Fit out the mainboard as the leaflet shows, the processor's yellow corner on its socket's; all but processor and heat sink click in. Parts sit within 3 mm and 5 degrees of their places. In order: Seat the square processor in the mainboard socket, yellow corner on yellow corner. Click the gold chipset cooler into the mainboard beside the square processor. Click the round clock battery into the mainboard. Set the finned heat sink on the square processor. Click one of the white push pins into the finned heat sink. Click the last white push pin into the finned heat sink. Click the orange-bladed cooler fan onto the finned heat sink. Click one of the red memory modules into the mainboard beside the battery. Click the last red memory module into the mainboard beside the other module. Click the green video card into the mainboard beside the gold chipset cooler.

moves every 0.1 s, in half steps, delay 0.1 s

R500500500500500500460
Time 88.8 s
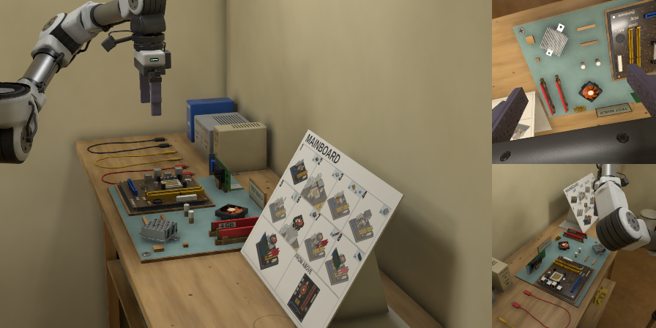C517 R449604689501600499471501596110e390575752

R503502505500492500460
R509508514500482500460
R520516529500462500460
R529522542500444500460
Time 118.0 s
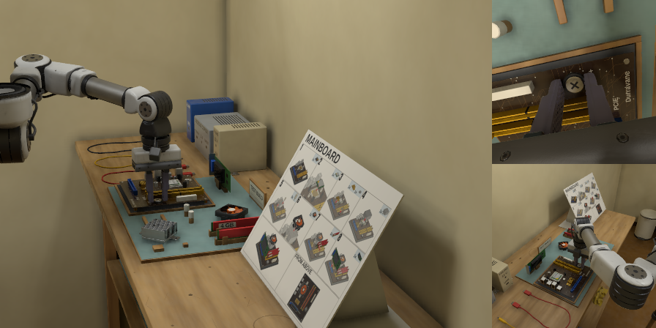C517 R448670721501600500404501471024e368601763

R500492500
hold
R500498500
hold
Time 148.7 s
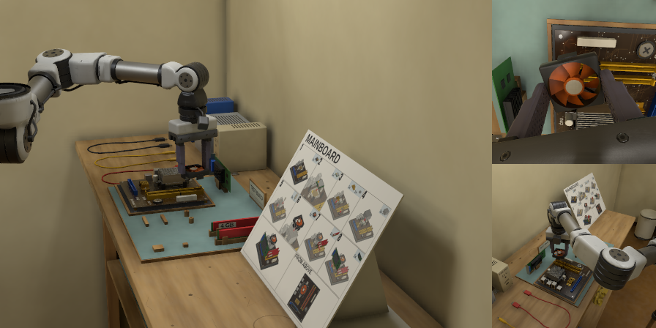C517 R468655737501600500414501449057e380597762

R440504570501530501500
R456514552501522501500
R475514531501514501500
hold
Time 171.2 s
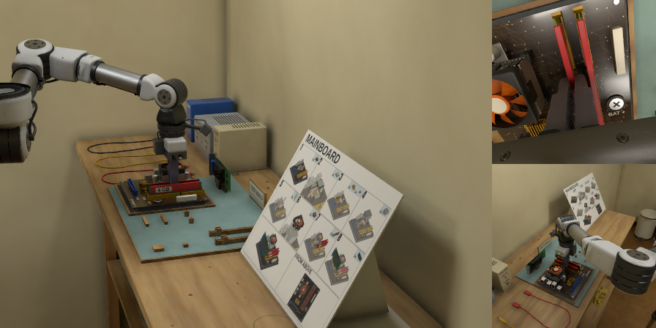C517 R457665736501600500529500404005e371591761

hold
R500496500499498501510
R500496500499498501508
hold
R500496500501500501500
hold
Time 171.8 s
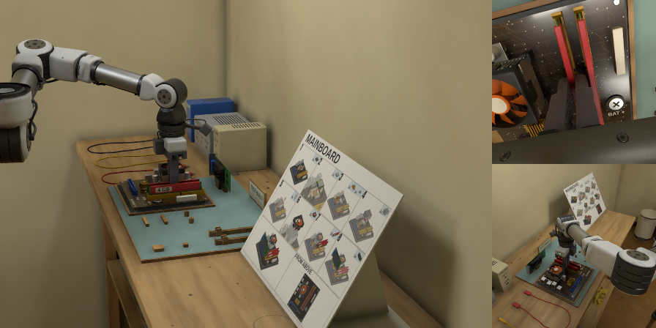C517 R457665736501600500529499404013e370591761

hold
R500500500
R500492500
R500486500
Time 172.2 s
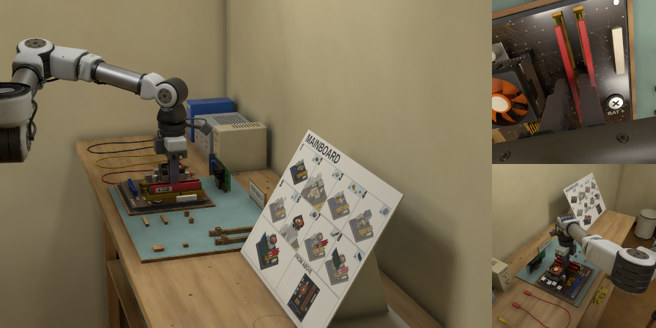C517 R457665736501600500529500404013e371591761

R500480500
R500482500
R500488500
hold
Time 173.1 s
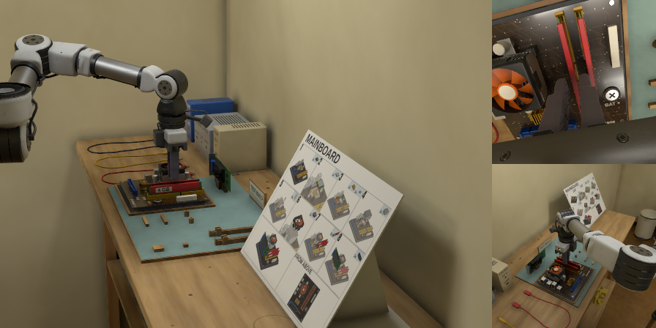C517 R457659736501600500530500405013e370588760

R528466525500454500500e517504502
R542474537499434499500e530518505
R549482544499420499500e538510502
R554488545500414500500
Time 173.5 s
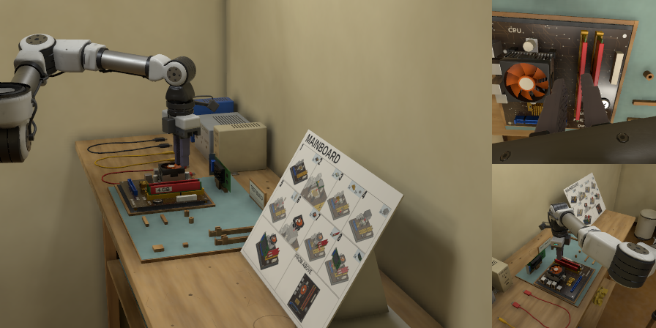C517 R464652741501600500561499421024e373588760

R554492545500414500500
R554496545500414500500
R552500546500414500500
R552502544500416500500
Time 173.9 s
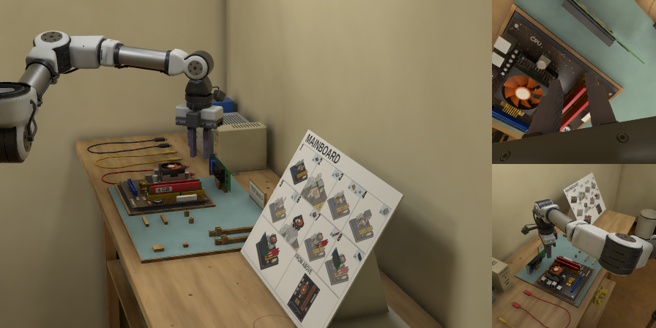C517 R475651751501600499595499470026e382586759

R551506542500420500500
R542510534501432501500
R530518527503450500500
R516532515501474499500
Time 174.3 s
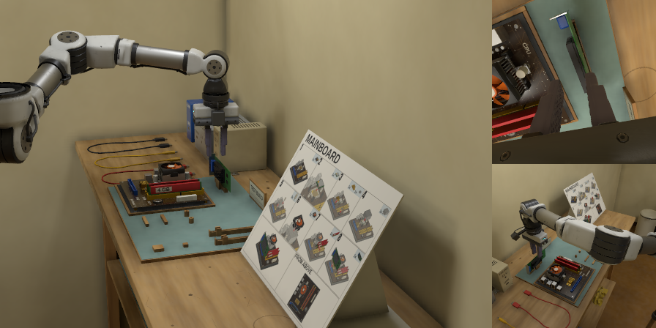C517 R483652758500600499599500517026e392586757

R506544505
R500546500500498500500
R499536499
R500520500
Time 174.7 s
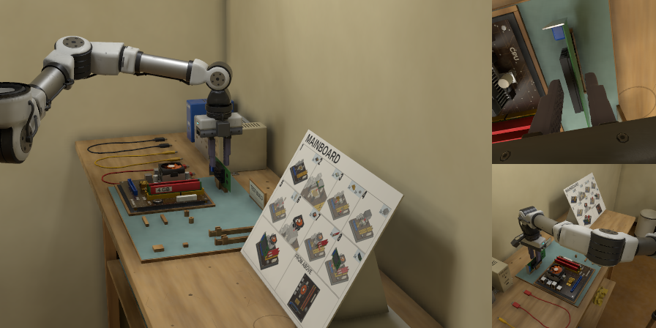C517 R485660760501600500596499529026e395589757

R500508500
hold
hold
hold
R500500500500500500474
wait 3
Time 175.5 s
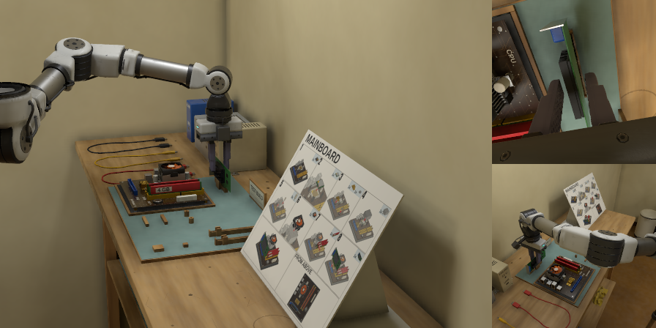C517 R485662760501600500596499529026e395590758

hold
hold
hold
hold
R500490500
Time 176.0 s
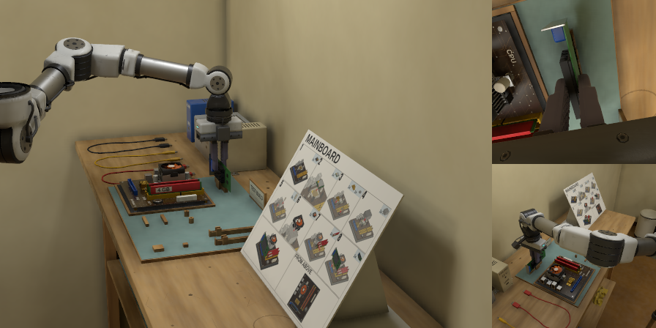C517 R485662760501600500596499529012e395590758

R500472500
R493450499
R484436497e480480498
R464432489e459490507
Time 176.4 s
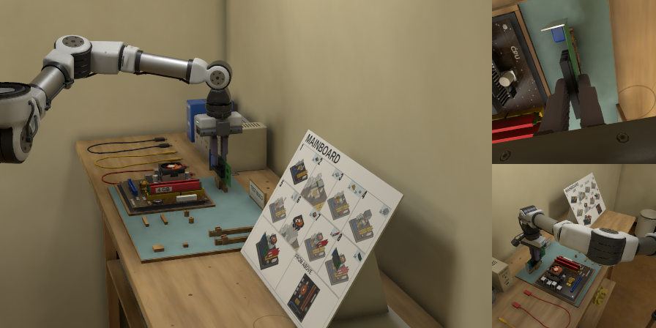C517 R485659759501600500596499529012e394588757

R435442480e434494511
R411454474e412504515
R396464472e402504512
R395476471
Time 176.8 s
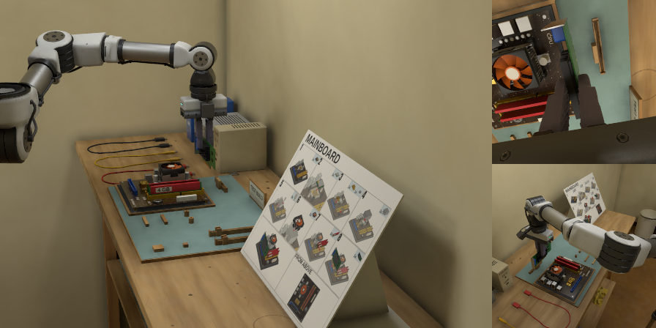C517 R473645756501600501596499529012e382586759

R392486468
R392498468
R392510468
R396528469
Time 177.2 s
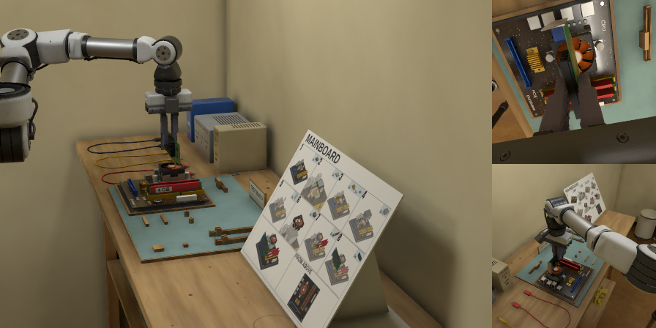C517 R452642750501600501596498529012e360584758

R405544472
R425552476
R449548485
R473534492
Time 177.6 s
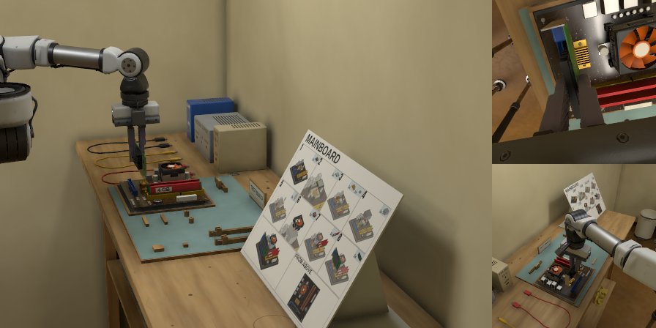C517 R433650745501600500596499529012e342587755

hold
hold
hold
R500502500
R500506500
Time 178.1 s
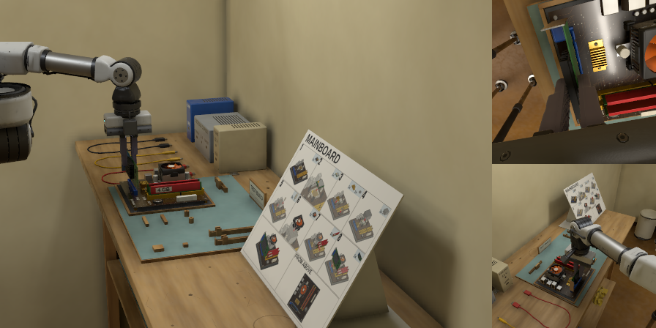C517 R429654744501600500596499529012e339589754

R500506500
R500506500
R500508500
R500512500
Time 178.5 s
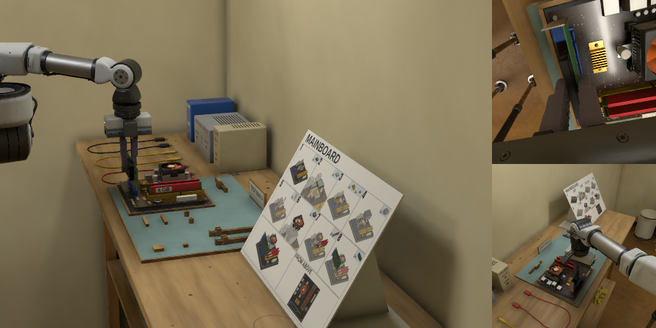C517 R429655744501600500596499529012e339589754

R501516499
R500518500
R500518500e500516506
R500520500
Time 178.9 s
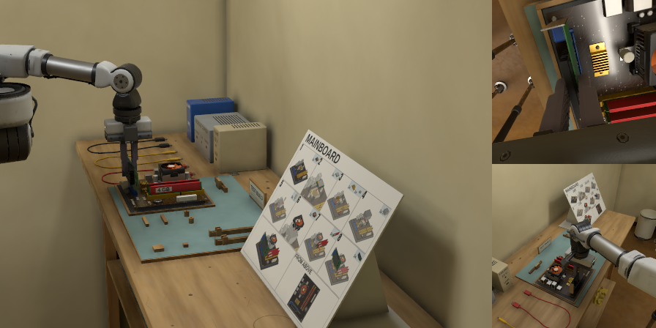C517 R429658744501600500596499529012e339590755

R501528499
R501534499
hold
R501534499
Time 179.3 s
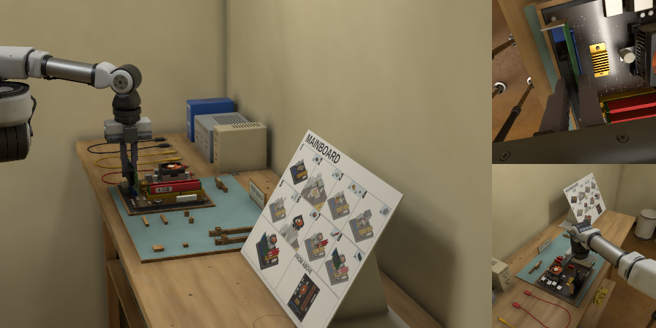C517 R429658744501600500596499529012e339591755

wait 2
R501522499
R501510499
R501502499
R501496499
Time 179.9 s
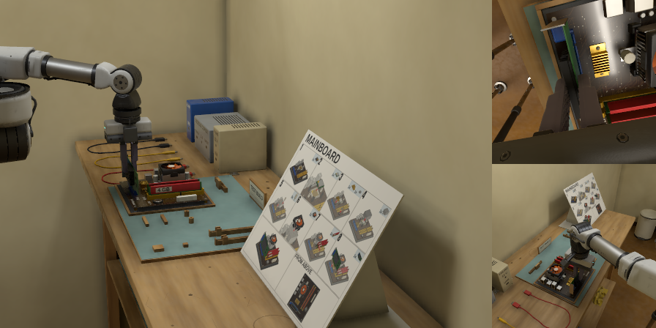C517 R429658744501600500596499529012e339591755

R501494499
hold
hold
R501494499500500500512
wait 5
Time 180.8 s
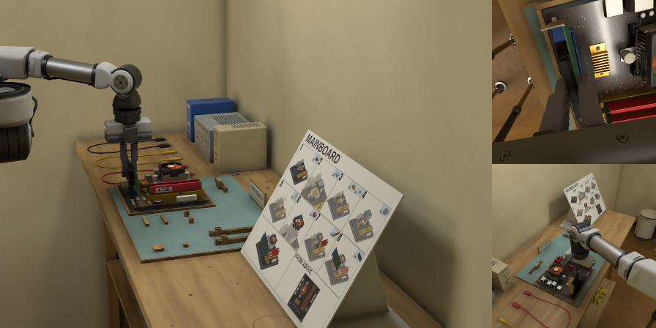C517 R429658744501600500596499529012e339591755

hold
hold
hold
hold
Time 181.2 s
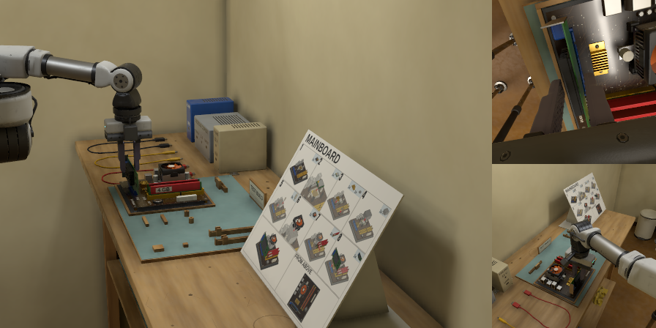C517 R429657744501600500596499529024e339591755

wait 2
R500492500500500500540
R500480500500500500540
R499460501500500500540
R497444500500500500540
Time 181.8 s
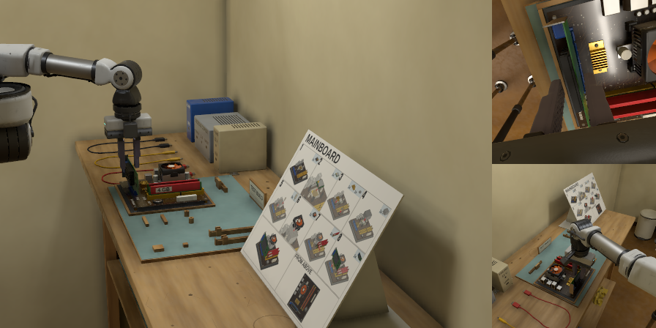C517 R429655744501600500596499529024e339590755

R487428497500500500540
R480420493500500500540
R474418493500500500535
R476424494
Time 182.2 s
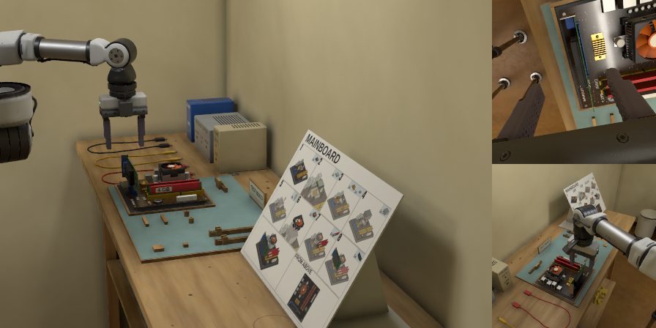C517 R426640743501600500596499529077e336584751

R481442494
R488462495
R494482498
hold
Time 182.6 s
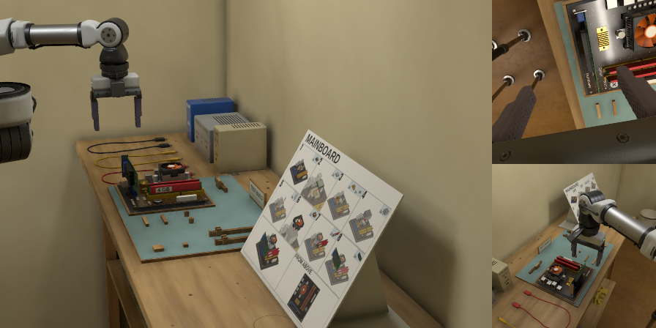C517 R423630742501600500596499529090e332579747

hold
hold
hold
hold
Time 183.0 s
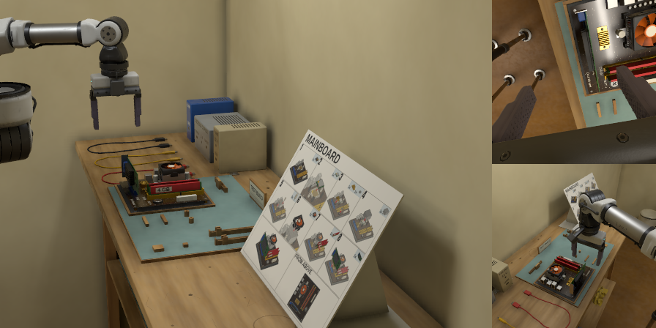C517 R423629742501600500596499529090e332579747

hold
hold
hold
hold
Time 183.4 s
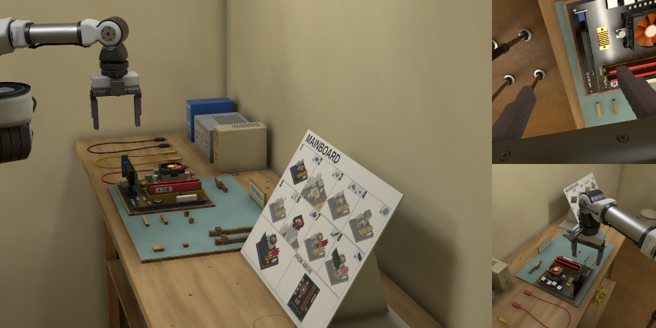C517 R423629742501600500596499529090e332579747

done
